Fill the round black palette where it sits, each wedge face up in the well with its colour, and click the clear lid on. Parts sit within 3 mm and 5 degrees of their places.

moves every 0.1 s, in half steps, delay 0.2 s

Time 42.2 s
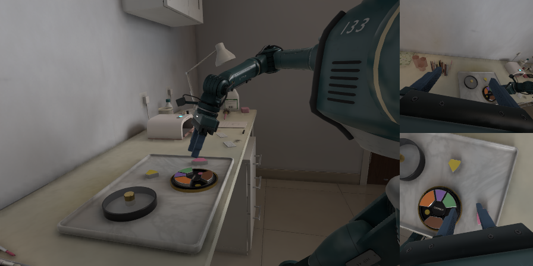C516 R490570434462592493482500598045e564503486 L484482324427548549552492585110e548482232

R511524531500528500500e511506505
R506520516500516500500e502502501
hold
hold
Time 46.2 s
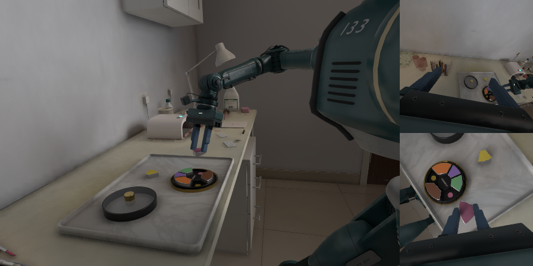C516 R494569437477592469420500560031e571503489 L484482324427548549552492585110e548482232

R502498486500460500500
R502498486500460500500e476496490
R502500486500460500500
R502500486500462500500
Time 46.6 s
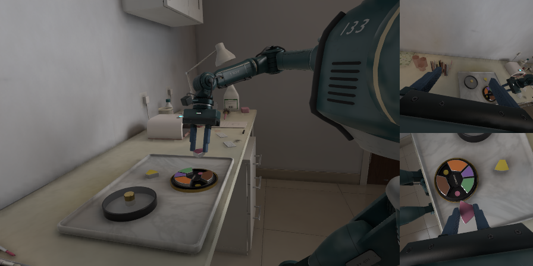C516 R494569433487592464406500535031e567504487 L484482324427548549552492585110e548482232

R502500486500462500500
R502500486500460500500
R502500486500460500500
R502500486500460500500
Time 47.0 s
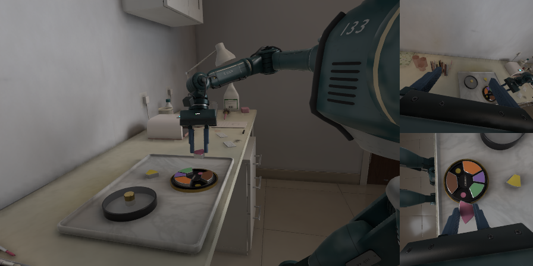C516 R495569430497592462400500507031e562504485 L484482324427548549552492585110e549482232

R501500487501462498500
R502500486501460498500
R500500485500460500500
R502502486500460500500
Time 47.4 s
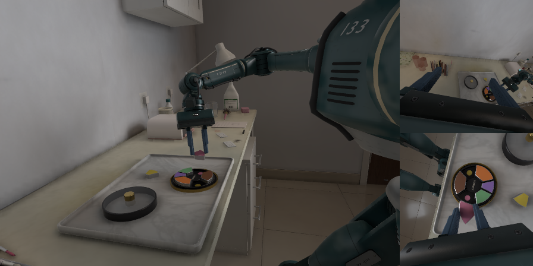C516 R495569427508592463402500479031e556505482 L484482324427548549552492585110e549482232

R501502487500462500500
R501502487500462500500e471496481
R501502487500460500500
R501504487500460500500
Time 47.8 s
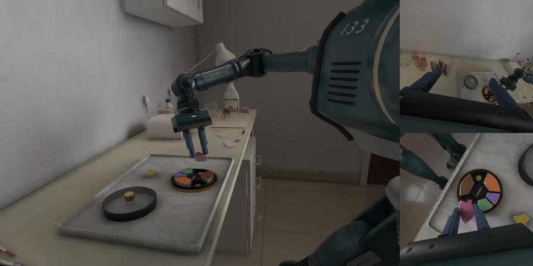C516 R495569424518592466412500452031e550506479 L484482324427548549552492585110e549482232

R501506487501460498500
R501506487501462498500
R500508489500462500500
R501510492500460500500
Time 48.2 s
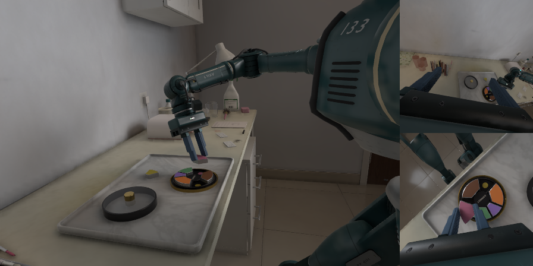C516 R495570421528592473430500428031e544506474 L484482324427548549552492585110e548482232

R502512496500464500500
R501512498500476500500
R500512500
hold
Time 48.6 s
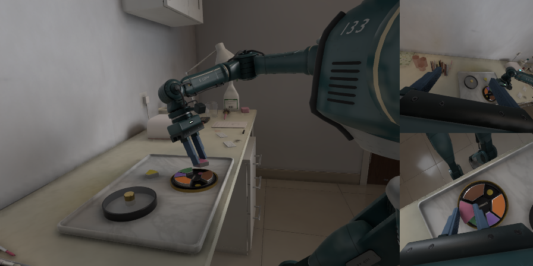C516 R496572420533592481451500413031e539507470 L484482324427548549552492585110e548482232

hold
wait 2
R501504498
R502508496
R502510496
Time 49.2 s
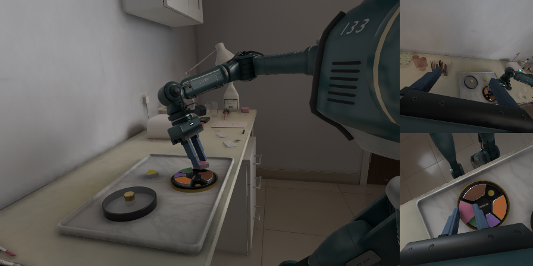C516 R496573420534592482453500412031e539508469 L484482324427548549552492585110e548482232

R501512498
R500512500
R500510500
R500510500
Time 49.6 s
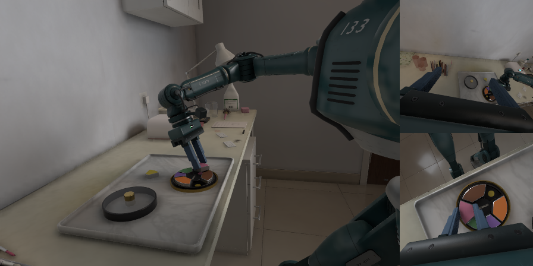C516 R496575419534592482453500412031e538509469 L484482324427548549552492585110e548482232

R500510500
R500508500
R500506500
R500504500500500500514
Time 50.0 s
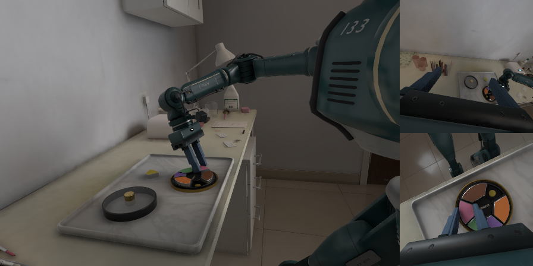C516 R496578419534592482453500412031e538510468 L484482324427548549552492585110e548482232

hold
hold
R500498500
hold
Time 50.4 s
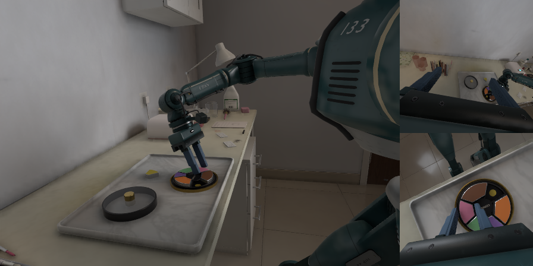C516 R496578419534592482453500412043e538510468 L484482324427548549552492585110e548482232

hold
hold
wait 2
R500488500
R498474499500502500500
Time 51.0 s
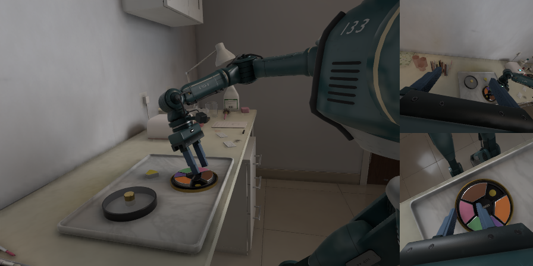C516 R496578419534592482453500412045e538510468 L484482324427548549552492585110e548482232

R482462501502504501500e495478496
R462458503501504503500e483472484
R433468504503506503500
R413482505503508503500
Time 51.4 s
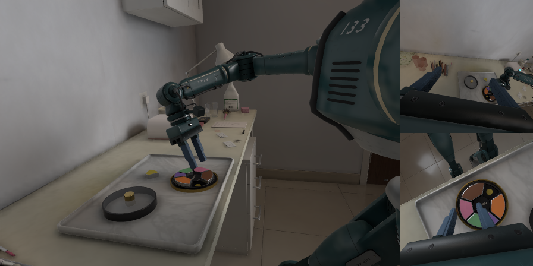C516 R494572419533593481451500413045e538508468 L484482324427548549552492585110e548482232

R402494507503508503500
R402500507502508505500
R411506506502508505500
R422510506503508503500
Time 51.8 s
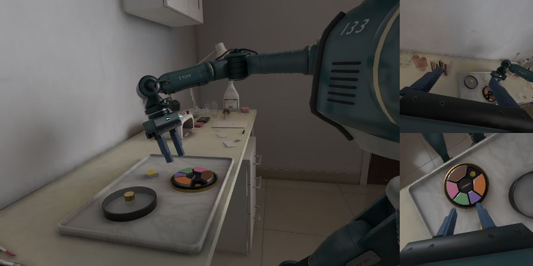C516 R476569421530594481447500415045e530506458 L484482324427548549552492585110e549482232

R436518503503506503500
R454528502503504503500
R471530501503504503500
R487520501
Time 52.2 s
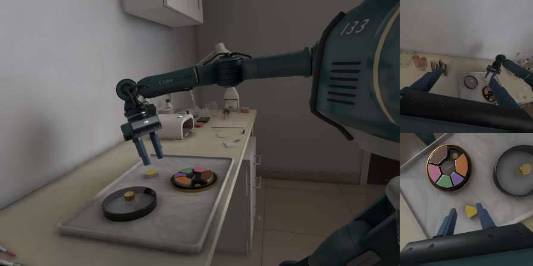C516 R461572422527594481442500418045e521509440 L484482324427548549552492585110e549482232

hold
hold
hold
R501510498500502500500
R503520497500504500500
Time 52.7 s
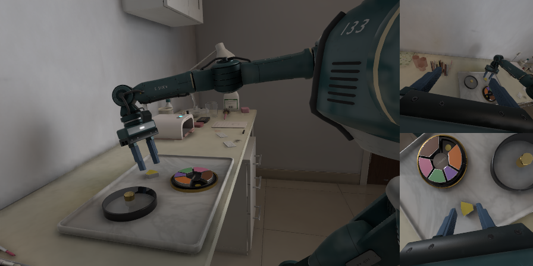C516 R459575422526595481441500419045e519512431 L484482324427548549552492585110e549482232

R503524497500504500500
R503520499501504503500
R500516500
R500510500500502500481
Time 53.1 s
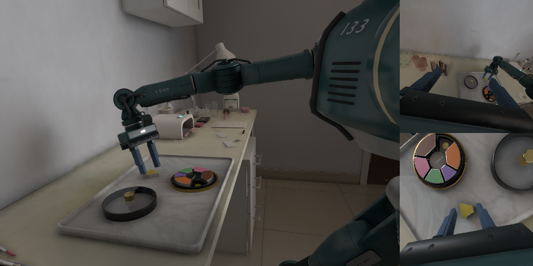C516 R459578422525595481439500420045e519514432 L484482324427548549552492585110e548482232

R501506498
hold
hold
hold
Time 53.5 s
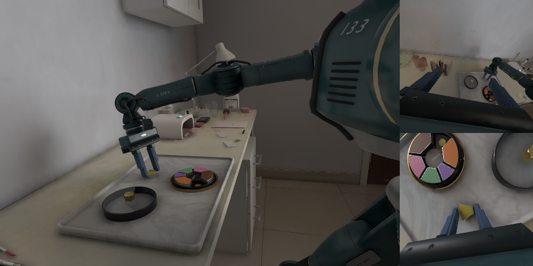C516 R459581421525595481438500421032e519515433 L484482324427548549552492585110e548482232

R502488501
R502476501500502500490
R500468500500516500500
R501470498500532500500
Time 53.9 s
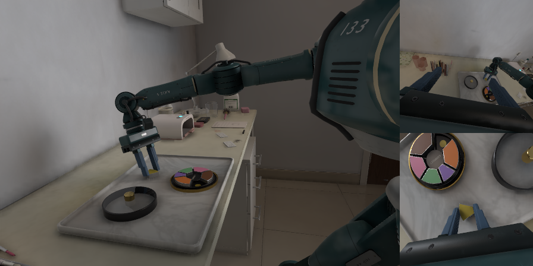C516 R459579421525595481438500421032e519514434 L484482324427548549552492585110e549482232

R503472497500540500500
R509472495499540502500
R515476491499540502500
R518480488499540502500
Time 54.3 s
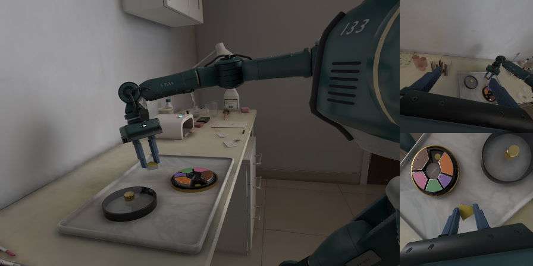C516 R460573421520595476422500437031e521511442 L484482324427548549552492585110e548482232

R521486485500540500500
R523490486500540500500e526482546
R525492487498540499500
R526492485497542501500
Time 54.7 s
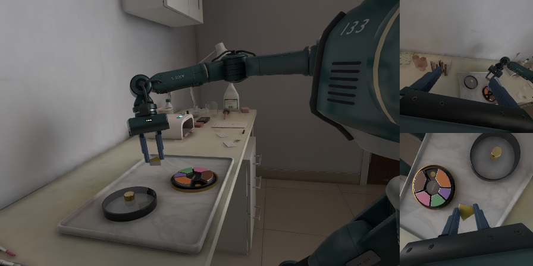C516 R463569418512595472408500461031e527507454 L484482324427548549552492585110e548482232

R527496483500542500500
R526498485500540500500
R524498484500540500500
R526498485500540500500
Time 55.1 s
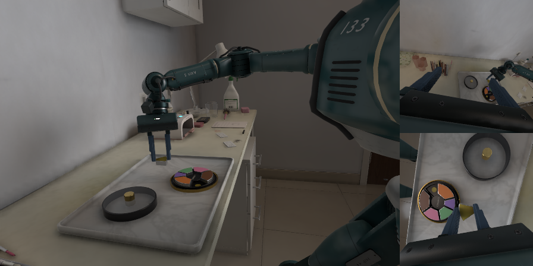C516 R469567415503595469400500490031e533504463 L484482324427548549552492585110e548482232

R526500485500540500500
R525500487500540500500
R525500487499540502500
R526500485499542502500e519482517
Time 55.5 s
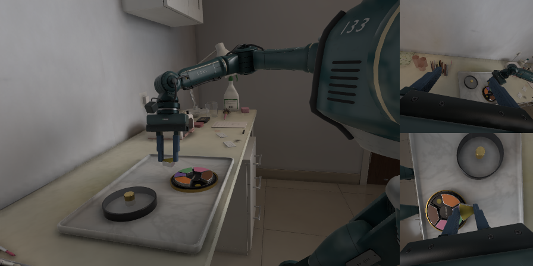C516 R474567412494595470402500519031e538502468 L484482324427548549552492585110e548482232

R526502485500542500500e513478510
R524500484500540500500
R525500487500540500500
R525500487500540500500
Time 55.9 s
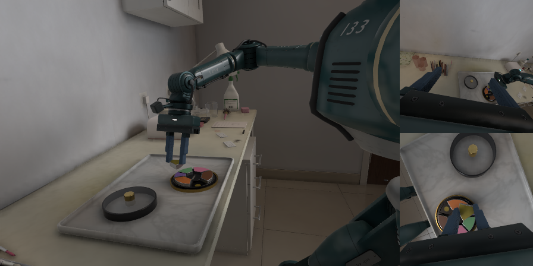C516 R479567409485595473412500547031e541499471 L484482324427548549552492585110e549482232

R525502487500542500500
R526504485500540500500
R526504485500540500500
R525504487499540502500
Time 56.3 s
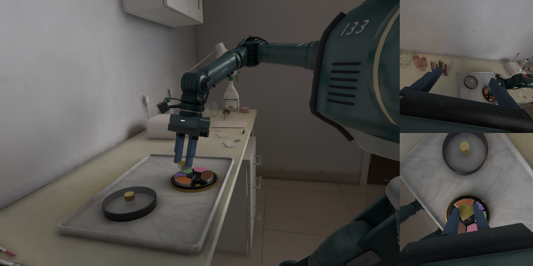C516 R484568406478595478429500570031e543496472 L484482324427548549552492585110e549482232

R525508487499542502500
R522512488500542500500e488496488
R517518490498542499500e485498485
R512520492500538500500
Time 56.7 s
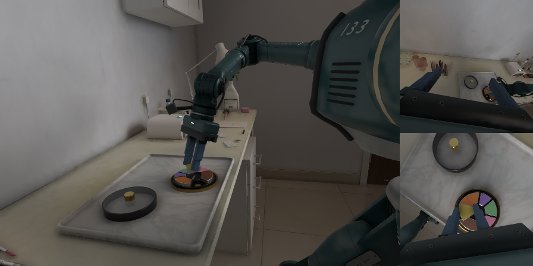C516 R490569403472595485452500588031e542495472 L484482324427548549552492585110e549482232

R508518497500524500500
R503514499
hold
hold
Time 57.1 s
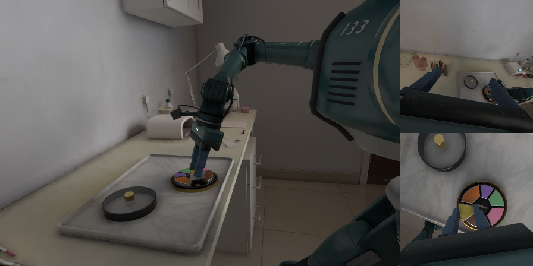C516 R492573401470595491472500596031e539495469 L484482324427548549552492585110e549482232

R500500500
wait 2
R502504501
R503508499
R503510499
R501510498
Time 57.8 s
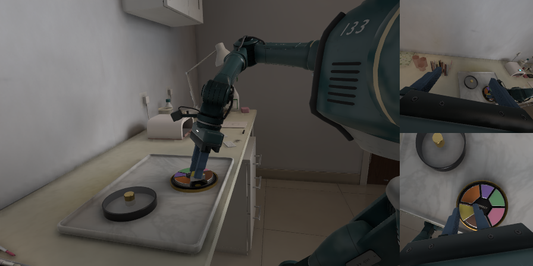C516 R492574401470595491472500596031e539496469 L484482324427548549552492585110e549482232

R500512500
R500512500
R500510500
R500508500
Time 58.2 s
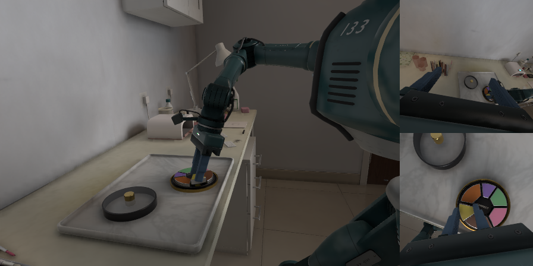C516 R492576401470595491472500596031e539497469 L484482324427548549552492585110e549482232

R500508500
R500508500
R500506500500500500514
R500502500
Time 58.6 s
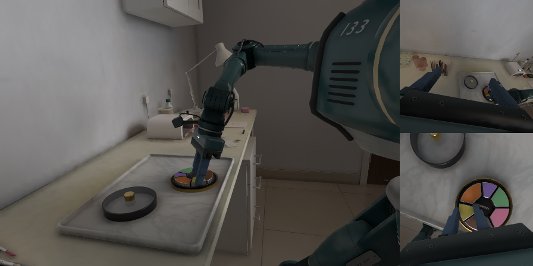C516 R492578401470595491472500596031e538498469 L484482324427548549552492585110e549482232

hold
hold
hold
hold
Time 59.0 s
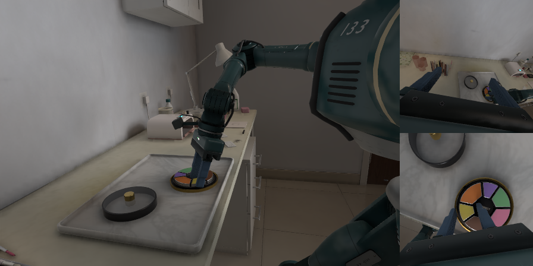C516 R492579401470595491472500596045e538499468 L484482324427548549552492585110e549482232

R500486500
R496472498499500502493
R482460490498500504500
R462456482497502507500
R435466468497502512500e474484469
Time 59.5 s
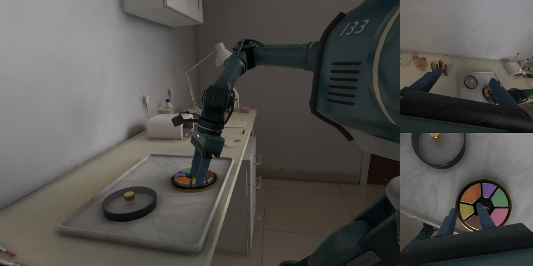C516 R492576401470595491472500596044e539498469 L484482324427548549552492585110e549482232

R416480458496502514500e462494456
R405492452496502514500e453506441
R403498451496502514500
R406498450496500514500
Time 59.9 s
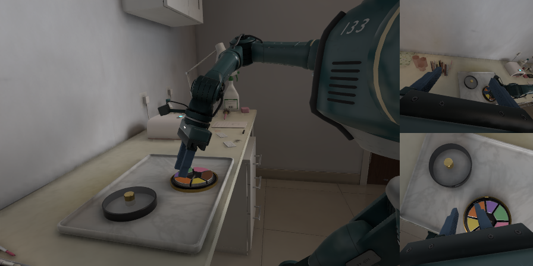C516 R480569395463592490473500596038e534495463 L484482324427548549552492585110e549482232

R409500453496500514500
R425504462497502512500
R446508473496502509500
R471508486498500506500
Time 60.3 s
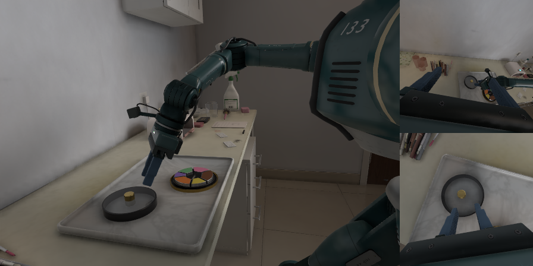C516 R460569385455588488474500597038e526498451 L484482324427548549552492585110e549482232

hold
hold
hold
hold
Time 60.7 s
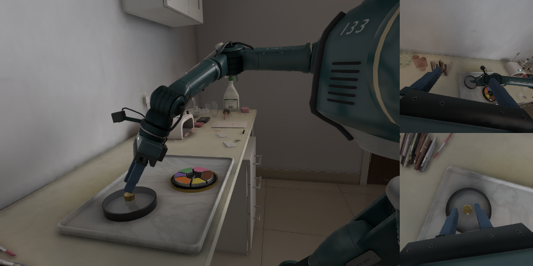C516 R453570382451586487475500597038e523501446 L484482324427548549552492585110e549482232

R496512498
R494524498
R496528498
R498522499
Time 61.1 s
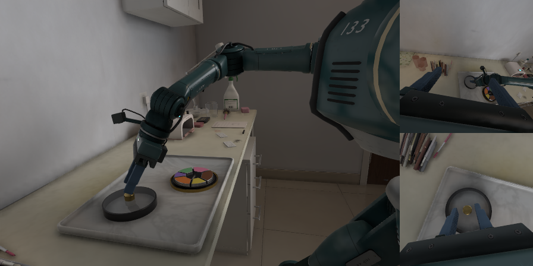C516 R453571382451586487475500597038e523502446 L484482324427548549552492585110e548482232

R498516499
R498512499500500500474
hold
hold
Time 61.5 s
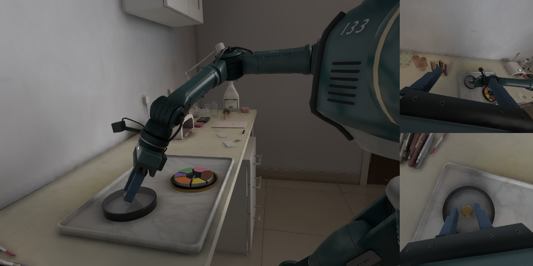C516 R452576382451586487475500597038e522505444 L484482324427548549552492585110e549482232

hold
hold
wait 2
R498480499e499482497
R501462503
